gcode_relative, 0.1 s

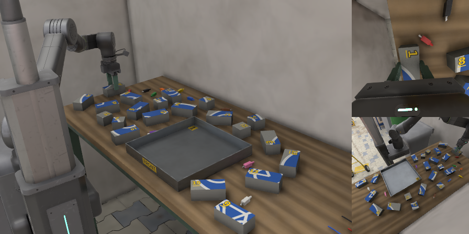R 598 -491 891, 0 0 -100, -100 -8 0, 48. Camera -1096 134 1555, 79 -44 -43, -52 -85 -7

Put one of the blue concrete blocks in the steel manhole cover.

G91 G1 X0.2 Y-0.2 Z4.2 A0.0 B0.0 C0.0 S38.0
